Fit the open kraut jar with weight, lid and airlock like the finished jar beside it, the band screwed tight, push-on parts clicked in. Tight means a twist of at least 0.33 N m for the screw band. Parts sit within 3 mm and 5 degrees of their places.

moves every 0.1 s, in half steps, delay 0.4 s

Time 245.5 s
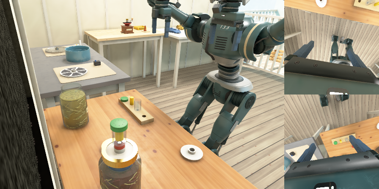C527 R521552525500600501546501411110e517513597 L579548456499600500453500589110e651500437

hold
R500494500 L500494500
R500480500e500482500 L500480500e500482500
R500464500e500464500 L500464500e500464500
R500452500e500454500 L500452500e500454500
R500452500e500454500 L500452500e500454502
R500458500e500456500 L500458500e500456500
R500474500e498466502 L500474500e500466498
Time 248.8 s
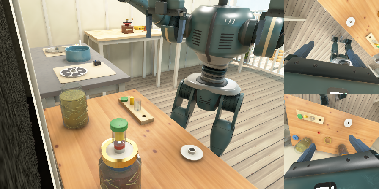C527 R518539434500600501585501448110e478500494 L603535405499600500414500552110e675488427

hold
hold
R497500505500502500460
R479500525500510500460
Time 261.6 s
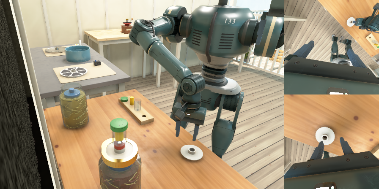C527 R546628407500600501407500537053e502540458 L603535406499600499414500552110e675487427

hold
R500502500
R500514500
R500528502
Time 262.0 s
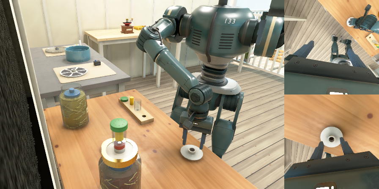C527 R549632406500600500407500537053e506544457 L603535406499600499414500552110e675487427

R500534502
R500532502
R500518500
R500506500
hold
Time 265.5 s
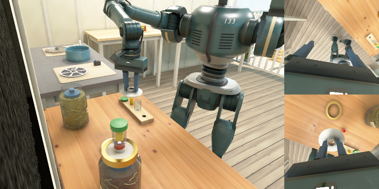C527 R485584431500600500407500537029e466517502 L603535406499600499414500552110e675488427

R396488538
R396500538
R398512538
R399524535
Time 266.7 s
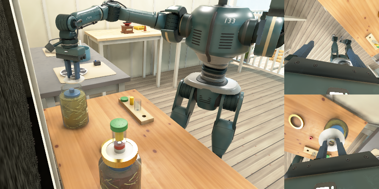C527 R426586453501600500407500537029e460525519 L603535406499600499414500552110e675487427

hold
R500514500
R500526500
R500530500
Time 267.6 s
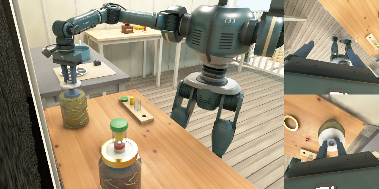C527 R424593454500600500407500537029e460527518 L603535406499600499414500552110e675487427

R500500500500500500513
hold
hold
R500500500
R500490500
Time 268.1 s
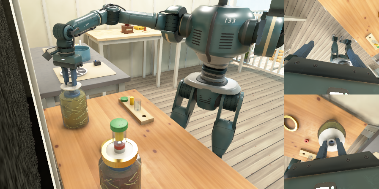C527 R424593454500600500407500537030e460528518 L603535406499600499414500552110e675487427

R500472500
R510456491500492500540
R526450478500480500540
R546462459500462502540
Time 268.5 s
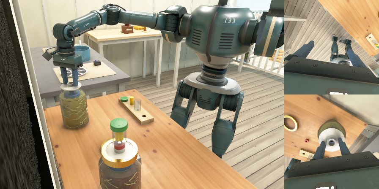C527 R424593454500600500407500537042e460527519 L603535406499600499414500552110e675487427

R565478442500448502540
R577496433500436500540e511488457
R580512430502426500540
R579526431500418500532
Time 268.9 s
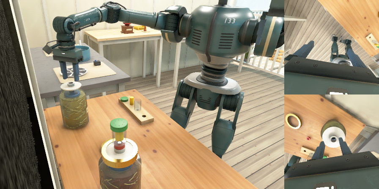C527 R428584450500600500404500527055e461524517 L603535406499600499414500552110e675487427

R575538434500414500500
R570548439500412500500
R567560442500410500500
R560568447498410500500
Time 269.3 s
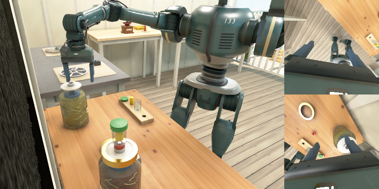C527 R443584436500600500402500478091e463523507 L603535406499600499414500552110e675487427

R554574451498410500500e520534446
R551582455500414500500e524538451
R544588461500418500500e525548449
R539594466500424500500e527554457
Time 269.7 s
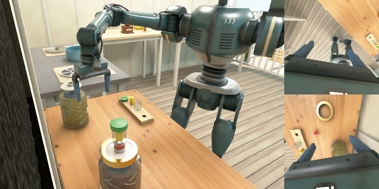C527 R458595423500600500435500424110e466529495 L603535406499600499414500552110e675487427

R532596470498432500500e528556461
R528592477498442500500e527552467
R519578483498456500500
R510556491500474500500
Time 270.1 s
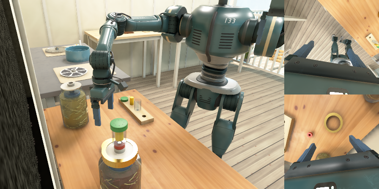C527 R468613414500600500492500400110e472539485 L603535406499600499414500552110e675488427

R503524495500490500500
hold
R500498500
hold
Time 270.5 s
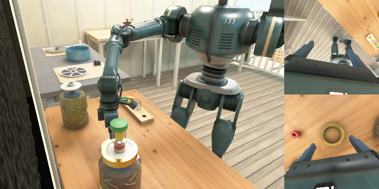C527 R473631410500600500530500404110e477549479 L603535406499600499414500552110e675488427

hold
R502514502
R504528501
R504540501
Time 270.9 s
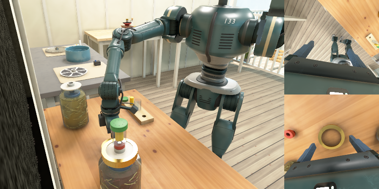C527 R473633410500600500532500405110e477549478 L603535406499600499414500552110e675488427

R500542500
R500530500
hold
R500500500
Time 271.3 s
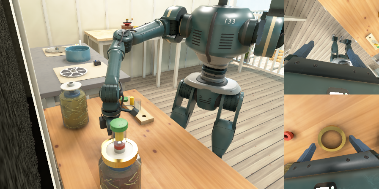C527 R474638410500600500532500405110e479552478 L603535406499600499414500552110e675488427

R500500500500500500472
hold
R500500500
hold
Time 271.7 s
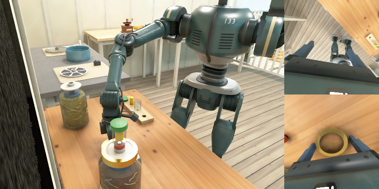C527 R474641410500600500531500405110e480554477 L603535406499600499414500552110e675488427

hold
hold
hold
hold
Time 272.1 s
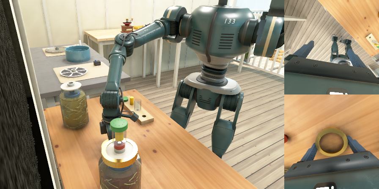C527 R474641410500600500531500405093e480555477 L603535406499600499414500552110e675488427

R500490500
R498476500500498500500
R493456506500496500500
R485438514500494500500
R474420522500492500500
R466412530500488500500
R461408534500486500500
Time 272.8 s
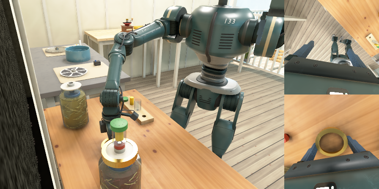C527 R473637410500600500533500406093e478552478 L603535406499600499414500552110e675488427

R459408536500486500500
R457410537500484500500
R457410537500482500500
R458414538502482500500e483458543
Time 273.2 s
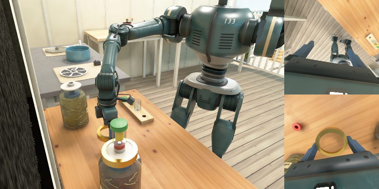C527 R467619416500600500540500408093e470541487 L603535406499600499414500552110e675488427

R456414539502482500500e487456542
R452414542500482502500
R451418544500482502500
R445422547500482500500
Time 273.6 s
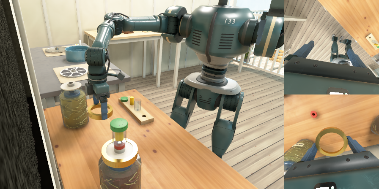C527 R458600424500600499551499414093e465532497 L603535406499600499414500552110e675488427

R442432550502482500500
R435450556502482500500
R428472562500484502500
R428510562500486502500
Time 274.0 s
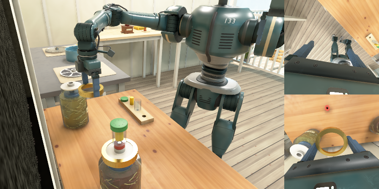C527 R449584432500600499561500421093e463525507 L603535406499600499414500552110e675487427

R433540556500488500500
R445554547500490500500
R459550536500494500500
R480530519500496502500
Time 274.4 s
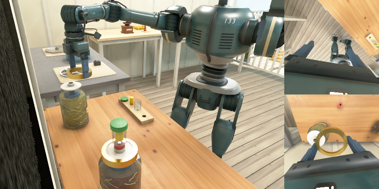C527 R435576444500600500570500429093e461525515 L603535406499600499414500552110e675487427

hold
hold
hold
R500518498
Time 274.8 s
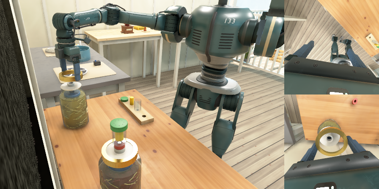C527 R425586454501600500575499434093e460529520 L603535406499600499414500552110e675487427

R498536498
R498540498
R500536498e502504498
R500532498
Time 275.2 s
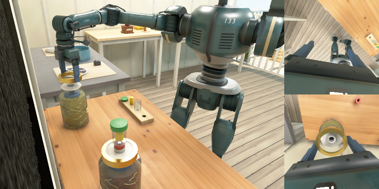C527 R425586454500600500575500434093e459529520 L603535406499600499414500552110e675487427

R500528500
R500518500
hold
hold
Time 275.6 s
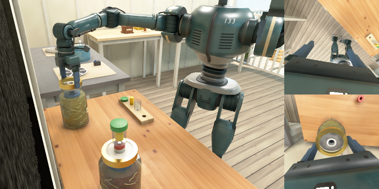C527 R424595453500600500575500434093e459531519 L603535406499600499414500552110e675488427

hold
R500510500500542500500
R500510500500586498500
R500510500500606498500
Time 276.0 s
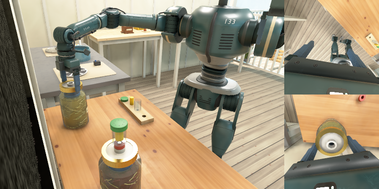C527 R424596453500600500575500434093e459532519 L603535406499600499414500552110e675488427

R500510500500608498500
R502510500500606498500
R502510500500606498500
R502510500497608497500e498498500
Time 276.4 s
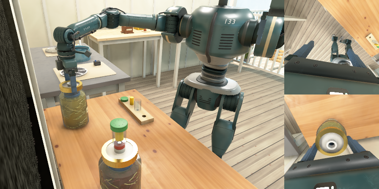C527 R424597453499600500536500407093e459532519 L603535406499600499414500552110e675488427

R502510500497608497500e500492502
R502510500498608498500
R502510498498606498500
R502510498498608498500
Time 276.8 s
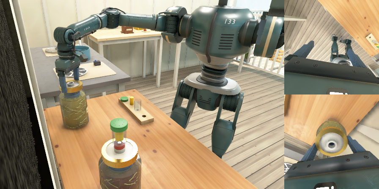C527 R424597454499600501461500408093e459532518 L603535406499600499414500552110e675488427

R502510498498608498500
R500510498500606498500
R500510498500606498500
R500510498500608498500e502494498
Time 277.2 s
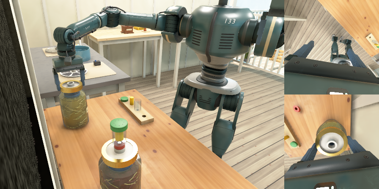C527 R424597454500600500405500470093e460530518 L603535406499600499414500552110e675488427

R500510498500608498500
R500510498498608498500
R500510498498608498500
R500510498497608497500
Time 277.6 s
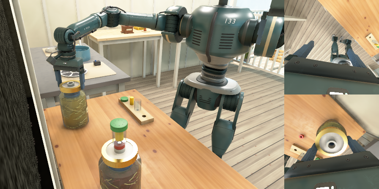C527 R424597454499600501410499544093e460530518 L603535406499600499414500552110e675487427

R500510498497608497500
R500510498497608497500e502494498
R500510498497606497500
R500510498496608499500
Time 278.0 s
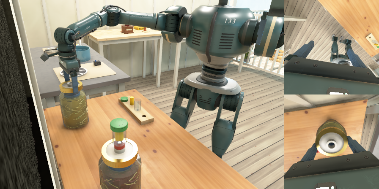C527 R424597454499600501457499590093e460529518 L603535406499600499414500552110e675487427

R500510498496610499500
R498510498496608499500
R498510498496606499500
R498510498496606501500
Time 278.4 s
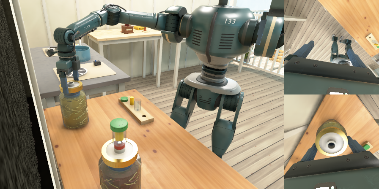C527 R424597454500600502541498591093e460528517 L603535406499600499414500552110e675488427

R498510498496608501500
R500510500498608500500e500492502
R500510500498600500500e500490498
R500510500500564502500
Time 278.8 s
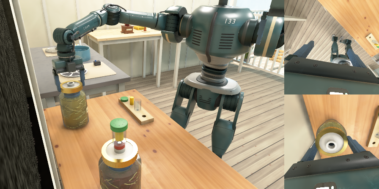C527 R424597453501600501589499546093e460527516 L603535406499600499414500552110e675488427

hold
hold
R500510500500502502500
hold
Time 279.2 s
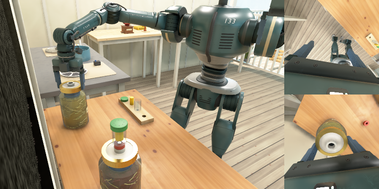C527 R424597453501600500598499482093e460526516 L603535406499600499414500552110e675487427

hold
R500504500500500502513
R500500500
hold
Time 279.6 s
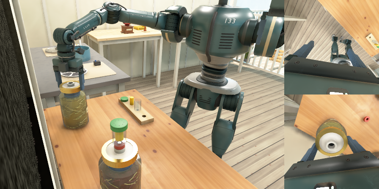C527 R424597453501600500598499480093e460526516 L603535406499600499414500552110e675487427

R500498500500492500500
R500498502500458500500
R500500500500420500500
R500500500500400502500
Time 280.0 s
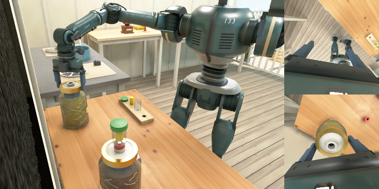C527 R424598453500600500598500480106e460525516 L603535406499600499414500552110e675487427

R500500500500396502500
R500500500500396500500
R498502500500396500500
R498500500500398502500
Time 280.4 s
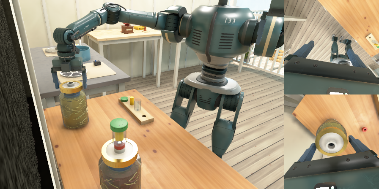C527 R424597453500600500593500536106e460527517 L603535406499600499414500552110e675487427

R500500500500398502500e500500502
R502500500500398500500
R502500500500396500500
R500502500500396502500
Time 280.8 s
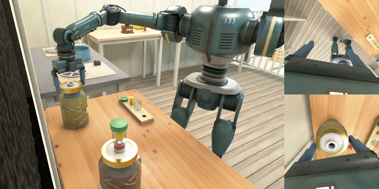C527 R424597453500600500551500586106e460528517 L603535406499600499414500552110e675487427

R500500500500398502500
R500500500500396500500
R500500500500404500500e500500502
R498500500500440500500
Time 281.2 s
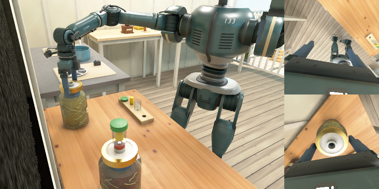C527 R424597453500600500479500598106e460529518 L603535406499600499414500552110e675487427

R500500500500476500500
hold
R500500500500500500476
hold
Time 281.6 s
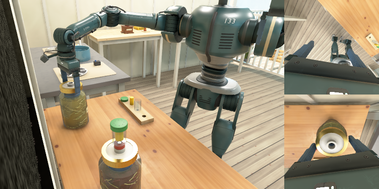C527 R424597453500600500425500566106e460529518 L603535406499600499414500552110e675487427

hold
hold
hold
hold
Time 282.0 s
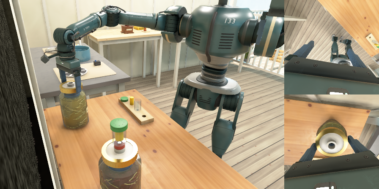C527 R424597454500600501424500565094e460529518 L603535406499600499414500552110e675487427

R500508500498516500500
R500516500500536500500
R500518500500564500500
R500518500500590498500
R500518500500602498500
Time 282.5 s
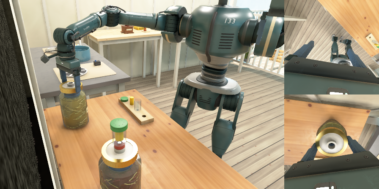C527 R424597453500600500429500570093e460529518 L603535406499600499414500552110e675487427

R500518500500604498500e502496498
R500518500500604498500
R500518500497604497500
R500518500497604497500
